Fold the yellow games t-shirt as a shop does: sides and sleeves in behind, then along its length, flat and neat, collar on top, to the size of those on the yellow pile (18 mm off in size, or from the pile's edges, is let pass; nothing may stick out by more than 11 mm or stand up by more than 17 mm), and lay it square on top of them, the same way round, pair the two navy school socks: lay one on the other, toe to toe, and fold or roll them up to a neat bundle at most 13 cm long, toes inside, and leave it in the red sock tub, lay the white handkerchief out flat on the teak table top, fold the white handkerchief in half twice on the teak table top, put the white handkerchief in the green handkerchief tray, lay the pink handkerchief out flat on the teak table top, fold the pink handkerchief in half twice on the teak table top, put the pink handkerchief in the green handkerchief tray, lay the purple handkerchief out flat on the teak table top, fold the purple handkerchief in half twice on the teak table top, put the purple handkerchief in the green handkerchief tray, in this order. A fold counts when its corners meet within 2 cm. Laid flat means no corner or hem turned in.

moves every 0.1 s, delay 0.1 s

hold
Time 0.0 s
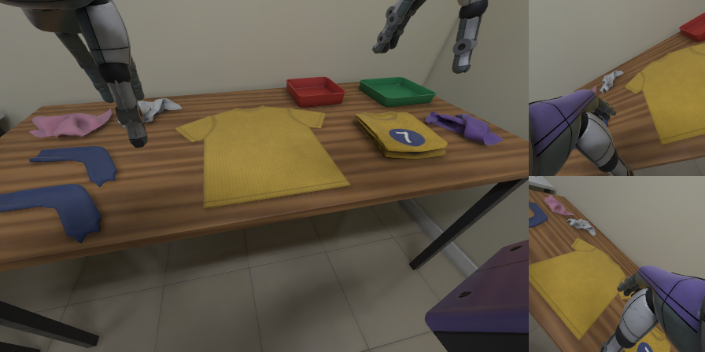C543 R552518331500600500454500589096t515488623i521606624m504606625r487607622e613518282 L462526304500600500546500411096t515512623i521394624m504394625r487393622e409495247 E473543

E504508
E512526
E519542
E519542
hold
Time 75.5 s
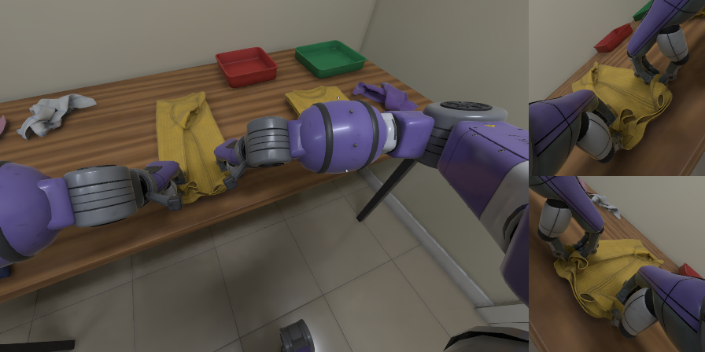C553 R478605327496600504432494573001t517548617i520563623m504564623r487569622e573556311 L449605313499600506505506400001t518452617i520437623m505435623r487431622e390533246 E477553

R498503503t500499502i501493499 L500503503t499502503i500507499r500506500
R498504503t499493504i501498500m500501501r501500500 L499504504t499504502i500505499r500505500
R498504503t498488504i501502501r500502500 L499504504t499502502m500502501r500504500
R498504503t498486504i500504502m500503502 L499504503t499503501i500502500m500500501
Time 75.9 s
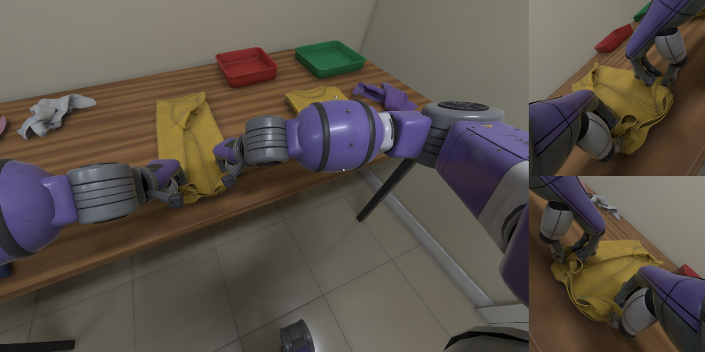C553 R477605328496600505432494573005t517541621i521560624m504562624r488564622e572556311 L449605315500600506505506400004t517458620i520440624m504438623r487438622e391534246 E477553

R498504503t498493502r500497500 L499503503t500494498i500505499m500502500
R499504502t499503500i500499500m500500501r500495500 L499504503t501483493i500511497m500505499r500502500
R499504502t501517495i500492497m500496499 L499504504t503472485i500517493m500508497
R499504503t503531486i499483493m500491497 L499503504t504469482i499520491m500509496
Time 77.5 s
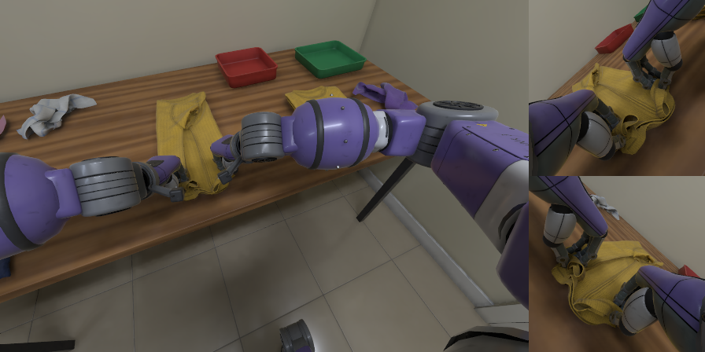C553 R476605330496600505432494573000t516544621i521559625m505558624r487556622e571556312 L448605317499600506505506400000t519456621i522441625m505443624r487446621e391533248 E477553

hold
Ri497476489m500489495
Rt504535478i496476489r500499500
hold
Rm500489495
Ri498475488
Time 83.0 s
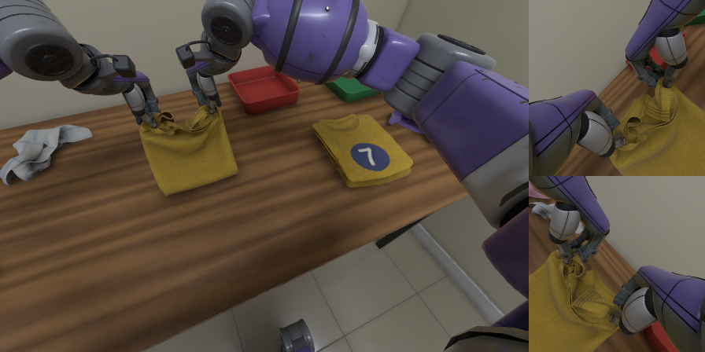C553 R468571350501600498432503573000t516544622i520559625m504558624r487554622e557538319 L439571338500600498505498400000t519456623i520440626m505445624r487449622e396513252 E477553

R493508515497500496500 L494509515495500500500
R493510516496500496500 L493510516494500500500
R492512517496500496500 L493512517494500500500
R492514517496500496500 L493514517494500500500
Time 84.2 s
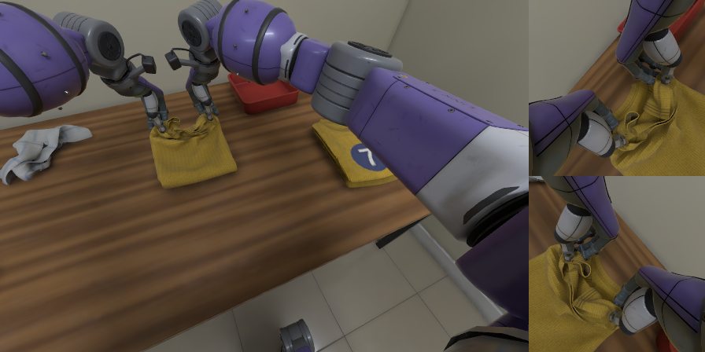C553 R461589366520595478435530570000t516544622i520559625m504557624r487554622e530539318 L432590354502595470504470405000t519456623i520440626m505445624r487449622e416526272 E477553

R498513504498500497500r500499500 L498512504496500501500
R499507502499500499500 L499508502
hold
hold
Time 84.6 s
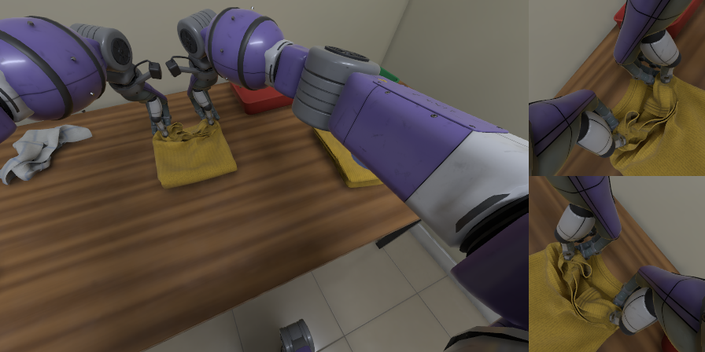C553 R460594368523594475436534569000t516544622i520559625m504557624r487553622e522540316 L431594355502594466504466406000t519456623i520440626m505445624r487449622e423530276 E477553

hold
hold
hold
R500500500
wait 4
R498500501502500501500 L500500502502500500500
R496501502503500503500t504530483i499478491m501491496r500501500 L500501505505500500500t502469482i499526489m500509496r500499500
R495502503504500504500t501512495i500489497m500497499r500505500 L500502506506500500500t499487494i500514495m500502499r500495500
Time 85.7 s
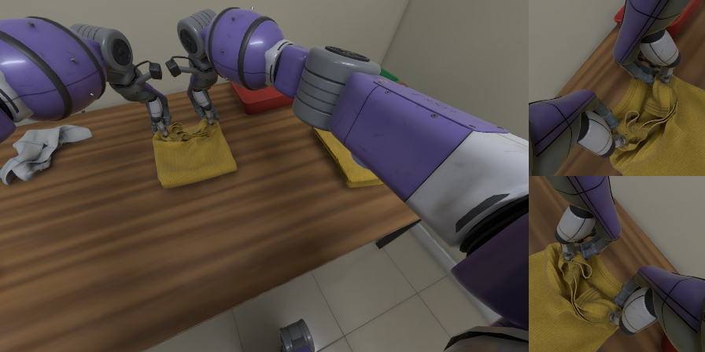C553 R460594368522594476436533569000t516544622i520559625m504557624r487553622e523540316 L431594356501594467505467406000t519456623i520440626m505445624r487449622e422530276 E477553

R495502504505501504500t499494502i498499500m500501501r500507500 L500502505506500500500t497504500i500504498m500498500r500493500e493497497
R496502505505500504500t498486502i496506500m499505500r500509500 L499502505507499500500t496513502i500496499m500491501r500489500
R497502505506500505500t499489502i498502500m500502501r500503500 L498501505508500500500t496509502i500501499m500497501r500497500
R497503505507500506500t500487501i499507500m500507500r500506500 L498502505509500501500t497513502i500495500m500493501r500494500
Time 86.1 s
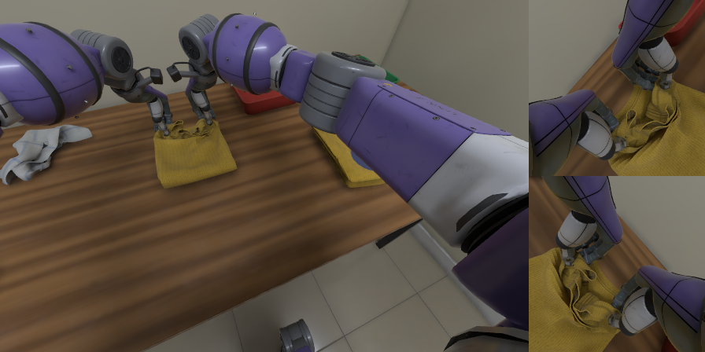C553 R458595370517597482434524571006t515538623i521559625m504559625r487560622e526542317 L431595359501597476505476403005t517461623i521441625m504442625r487442621e419530274 E477553

R497503504507500507500t500496500i500502500m500502500r500502500e516504503 L499503505509500501500t499504500i500498500m500498500r500498500
R498502505506500507500t500494500i500506500m500506500r500507500 L498503505509500500500t500507499i500492500m500493499r500492500
R498502505506500506500t500499500i501502500m500502500r500502500 L498502505509500500500t501499499i500499500m500499499r500498500
R498503505506500506500t500495500i500506500m500506500r500506500 L497502506509500500500t500505500i500494500m500495500r500494500
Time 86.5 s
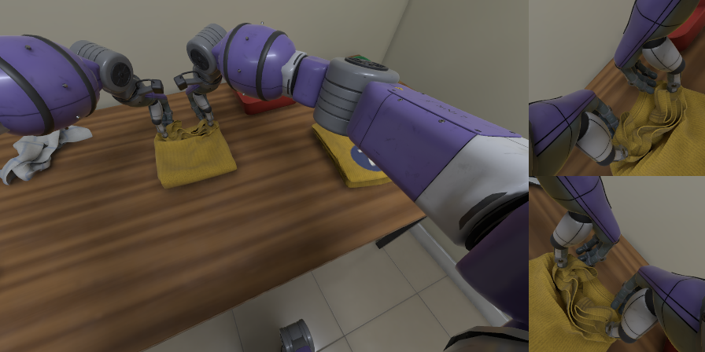C553 R456596372508599492433511573021t515528624i521565625m504565625r487565622e532544318 L431596361500599489505489401020t515471624i521436625m504436625r487436622e415530271 E477553

R498502506506500506500t500498500i500502500m500502500r500502500 L498501506508500500500t500502500i500497500r500497500
R497501507506500505500t500496500i500504500m500504500r500504500 L498502506508500500500t500505500i500494500m500494500r500494500
R497500507505500505500 L497501507507500500500t500502500i500498500m500498500r500498500
R497500509505500505500t500497500i500503500m500503500r500503500 L496501509507500500500t500503500i500497500m500497500r500497500
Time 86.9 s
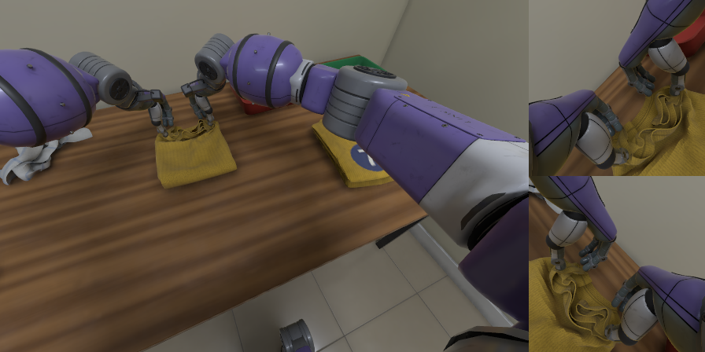C553 R455597375500600501432499574030t515524624i521569625m504569625r487570622e535547318 L429597364500600501505501400029t515475624i521431625m504431625r487430622e411531269 E477553

R497501511505500505500i500502500m500502500 L495500510507500500500t500503500
R495501512505500504500 L495500511507500501500
R494501512505500504500t500499500i500501500m500501500r500501500 L495500512506500501500i500499500m500499500r500499500
R495501512505500505500m500501500 L495501512506500500500i500499500m500499500
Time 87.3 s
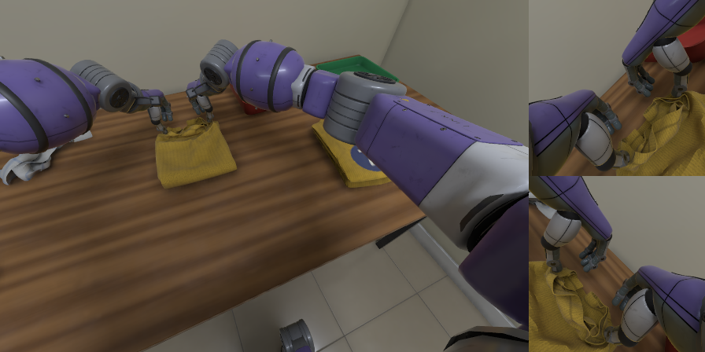C553 R453597380493599508433489573035t515522624i521572625m504572625r487573622e536548317 L427597369499599512505512401036t515478624i521428625m504428625r487427622e411533269 E477553

R496500512505500505500t500498500i500501500m500501500r500501500 L495501513507500500500t500501500i500499500m500499500r500499500
R496499511505500505500m500501500 L495500512507500500500i500499500m500499500
R495499510505500504500i500501500m500501500r500501500 L495500510507500501500t500502500i500499500m500499500r500498500
R496500509505500504500i500501500r500501500 L495499509507500501500i500499500m500499500e501502500
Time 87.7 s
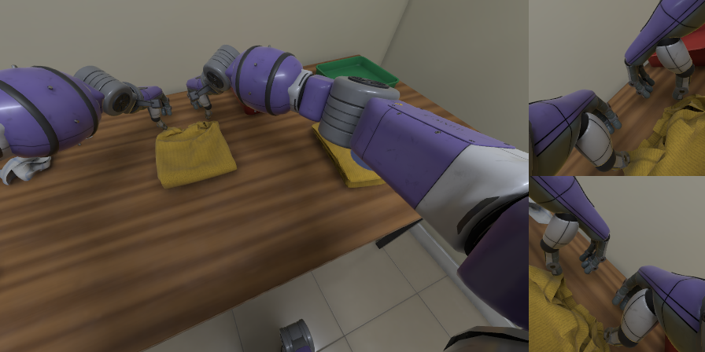C553 R451597385486598515434479572038t514520624i521573625m504573625r487574622e534550317 L425597375499598521505521402038t514479624i521427625m504427625r487426622e413536270 E477553

R497499507505500505500 L496498508507500500500
R499497506504500504500 L497496506505500500500
R499494505503500502500 L498494504503500500500
R498490504502500501500 L498489504503500500500
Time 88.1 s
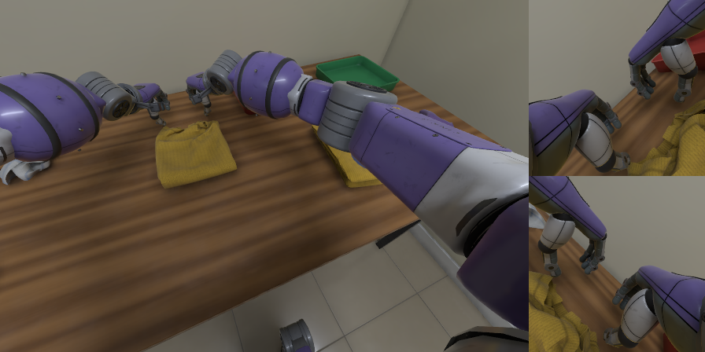C553 R449596389480596522435470570039t514520624i521574625m504574625r487575622e534551316 L424596378499596529505529405040t514481624i521426625m504426625r487425622e413537270 E477553

R498486504502500502500 L498486503
R499483503 L499483502502500500500
R501481501501500501500t501499500i500501500m500501500r500501500 L499482500502500500500i500499500m500499500
R505484494501500501500e515494504 L500486493
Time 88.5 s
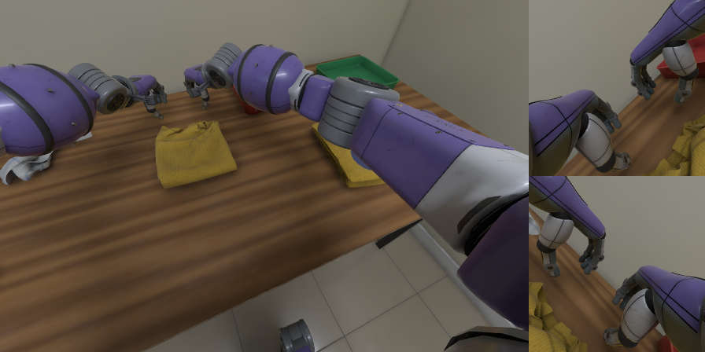C553 R449590390478594524436467569039t514520624i521574625m504574625r487575622e534549317 L423590380499594533505533406040t514481624i521426625m504426625r487425622e412535269 E477553

R510489487t500498500i500501500m500501500r500501500 L503489484t501501500m500499500r500499500e482490486
R514491482t500499500m500501500 L504490477e478490483
R515490479t500498500i500501500m500501500r500501500 L504490474t500502500i500499500m500499500r500498500e477492479
R517489477t500499500m500501500 L504489472500500500500e478494479
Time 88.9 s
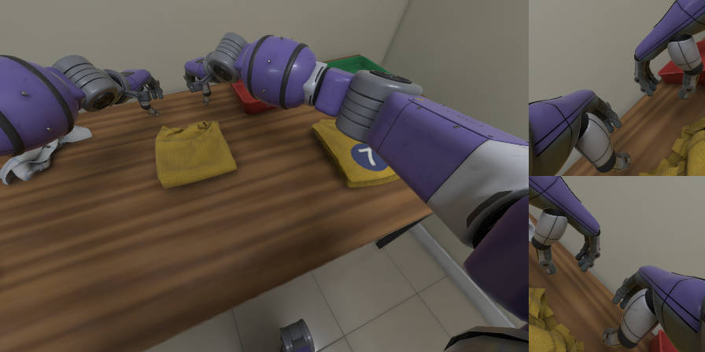C553 R452584386477594525436466569042t515518624i521575625m504575625r487576622e543548318 L424584374499594534505534406042t515481624i521425625m504425625r487424622e405531264 E477553

R518487476t500498500i500502500m500502500r500502500 L504488470t500502500i500498500m500498500e478493476
R519487474 L505487468e480493477
R519487474t500498500i500502500m500502500r500502500 L505486468t500502500i500498500m500498500r500498500e482493478
R520487474 L505487468e483492477
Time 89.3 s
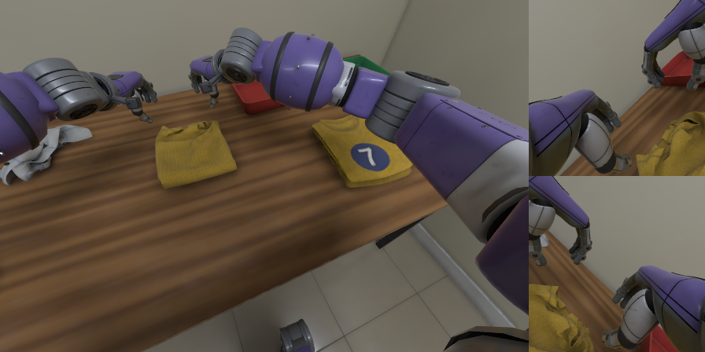C553 R460579376477594526436465569045t515517624i521577625m504577625r487577622e556548317 L426579361498594535505535406045t515483624i521423625m504423625r487423622e396529255 E477553

R519487475i500502500m500501500r500502500 L505488468i500498500m500499500
R518487476t500499500i500501500r500501500 L505488471t500501500i500499500m500499500
R517489478t500499500i500501500m500501500r500501500 L504489473t500501500i500499500m500499500r500499500
R514491481t500499500 L504490476
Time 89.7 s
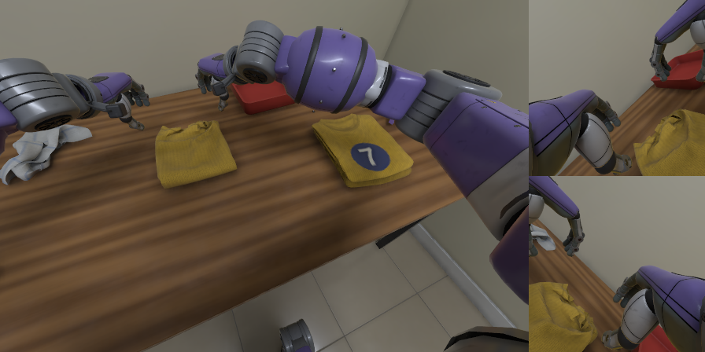C553 R468573365477594526436465569048t515515624i521579625m504578625r487579622e567547315 L428573348498594535505535406048t515485624i521421625m504422625r487421622e390526245 E477553

R511493485 L503492481
R507495491 L501496489
hold
hold
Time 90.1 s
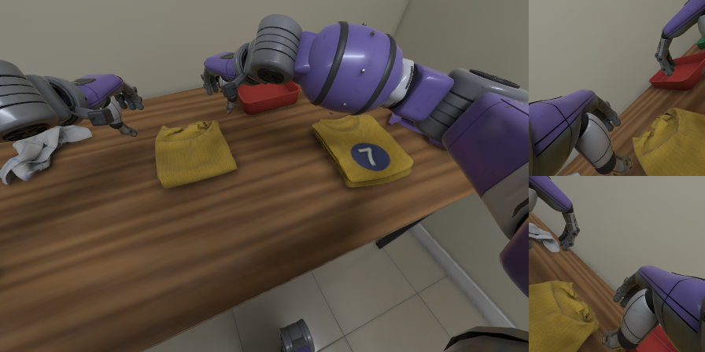C553 R473570358477594525436466569049t515515624i521579625m504579625r487579622e573546314 L429570340498594534505534406049t515485624i521421625m504421625r487420622e387525239 E477553

hold
R501503491500501500500t500501500i500499500m500499500r500499500 L505503494500499500500t500499500i500501500m500501500r500501500
R502506482501501501500t500502500i500497500m500497500r500498500 L510506487501499500500t500498500i500503500m500503500r500503500e498503496
R503509476501501501500t501507500i500496500m500498500 L513509481502499500500t501493500i500504500m500502500e498505495
